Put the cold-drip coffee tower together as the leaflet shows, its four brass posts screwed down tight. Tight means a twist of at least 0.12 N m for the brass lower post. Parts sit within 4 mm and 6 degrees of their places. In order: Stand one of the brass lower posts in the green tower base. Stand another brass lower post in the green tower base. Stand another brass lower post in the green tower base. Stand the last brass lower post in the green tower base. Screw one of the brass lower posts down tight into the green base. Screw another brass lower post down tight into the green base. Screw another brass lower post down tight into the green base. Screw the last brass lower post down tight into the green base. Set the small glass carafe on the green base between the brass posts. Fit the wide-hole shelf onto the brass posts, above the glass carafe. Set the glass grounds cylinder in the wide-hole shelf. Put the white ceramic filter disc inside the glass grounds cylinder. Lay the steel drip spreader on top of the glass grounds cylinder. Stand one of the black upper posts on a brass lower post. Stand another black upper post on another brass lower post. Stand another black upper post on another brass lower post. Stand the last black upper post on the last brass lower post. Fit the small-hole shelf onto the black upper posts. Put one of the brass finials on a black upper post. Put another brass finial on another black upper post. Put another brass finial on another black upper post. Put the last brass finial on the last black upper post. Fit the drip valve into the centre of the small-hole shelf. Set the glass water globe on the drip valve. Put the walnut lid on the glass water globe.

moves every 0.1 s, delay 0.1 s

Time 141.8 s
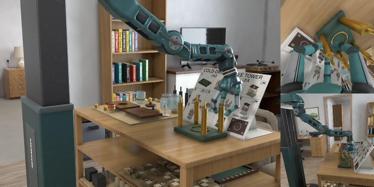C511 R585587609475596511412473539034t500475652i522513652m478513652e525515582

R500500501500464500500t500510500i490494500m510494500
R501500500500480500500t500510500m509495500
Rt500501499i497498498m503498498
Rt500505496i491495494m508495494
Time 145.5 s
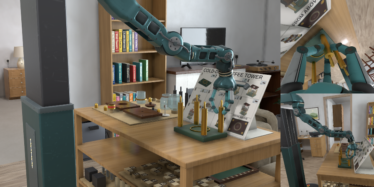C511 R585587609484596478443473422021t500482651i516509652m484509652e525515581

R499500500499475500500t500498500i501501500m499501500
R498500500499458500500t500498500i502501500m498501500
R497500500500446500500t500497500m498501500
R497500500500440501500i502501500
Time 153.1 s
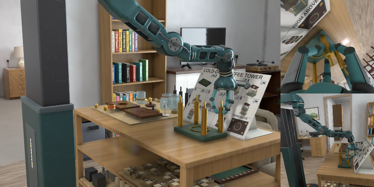C511 R586587609485596478443473423020t500483651i514508652m481511654e525515581

Rt500498500i501501500m499501500
Rt500498500i501501500m498501500
Rt500494500i505503499m495503499
Rt500493500i506503499m496502499
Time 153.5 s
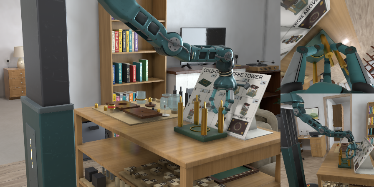C511 R585587609484596478442473423026t500480651i517510652m479512653e525515581

Rt500495501i506504500m498501499
Ri503502501
hold
hold
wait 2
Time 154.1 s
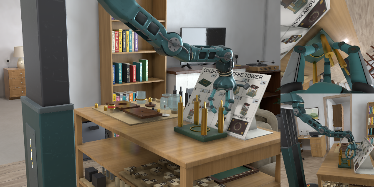C511 R585587609484596478443473423035t500475652i522513652m477513653e525515581

R500497500
R500492500e501491500
R500487500e501484500
R500486500e501482500
R499492500
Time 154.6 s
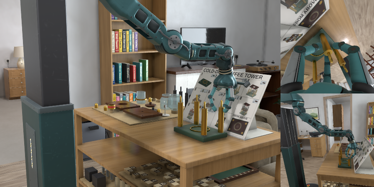C511 R585583609484596478443473423035t500475652i522513652m477513653e525510581

hold
R500500500
hold
hold
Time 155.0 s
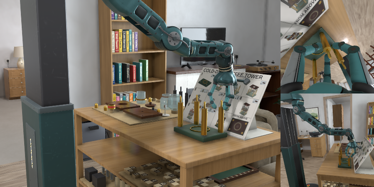C511 R585582609484596478443473423035t500475652i522513652m477513653e525510581

R500493500
R500485500
R499472499
R498463498
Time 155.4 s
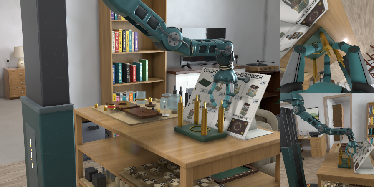C511 R585578609484596478442473423035t500475652i522513652m477513653e524511580

R494466495502500499500
R489477492504501498500
R486491490504501498500
R488500491503501499500
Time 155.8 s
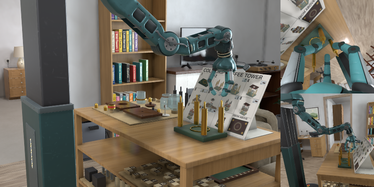C511 R582566607487597482441477422035t500475652i522513652m477513653e519518577

R493503495
R498502499500500500500
hold
hold
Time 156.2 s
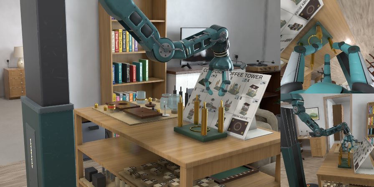C511 R579566605488598484441479422035t500475652i522513652m477513653e517520575

hold
hold
B496500500
B483500500
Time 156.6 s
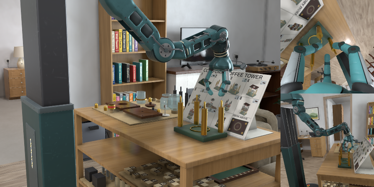C511 R580566606488598483441479422035t500475652i522513652m477513653e517520575

B468500500
B459500499
B462500499
B474500499
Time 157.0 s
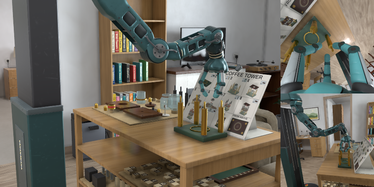C511 R569567599487598483441479422035t500475652i522513652m477513652e505520568

hold
hold
hold
hold
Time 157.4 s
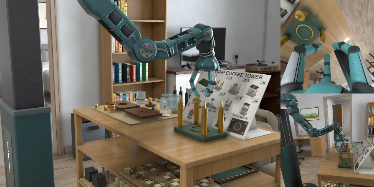C511 R565567596488598483441479422035t500475652i522513652m477513653e502520566

hold
hold
hold
hold
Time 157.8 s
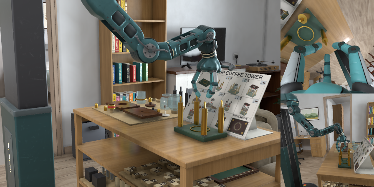C511 R564566596488598483441479422035t500475652i522513652m477513653e502520566

hold
hold
hold
hold
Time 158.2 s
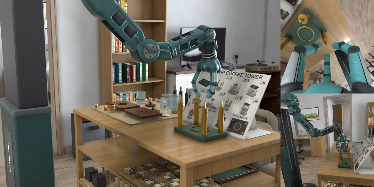C511 R565567597487598483441479422035t500475652i522513652m477513653e502520566

hold
hold
hold
hold
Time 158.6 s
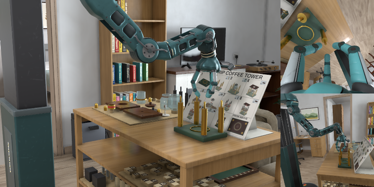C511 R565566596488598483441479422035t500475652i522513652m477513653e502520566

hold
hold
hold
hold
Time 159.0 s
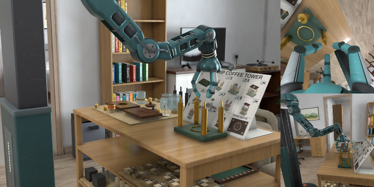C511 R565566596488598483441479422035t500475652i522513652m477513653e502520566

R499511500
R499522500
R498532499
R499534499
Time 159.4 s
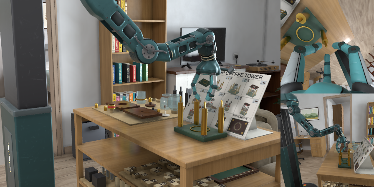C511 R565571596487598483441479422035t500475652i522513652m477513653e502521566

R499534499
R500530500500498500500
R500520501500488500500
R500509501501475499500
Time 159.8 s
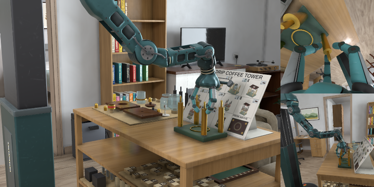C511 R564586596487598482443478421035t500475652i522513652m477513652e501521566

R499502500501459499500
R498501499500446500500
R499500500500440500500
R499499500500438500500
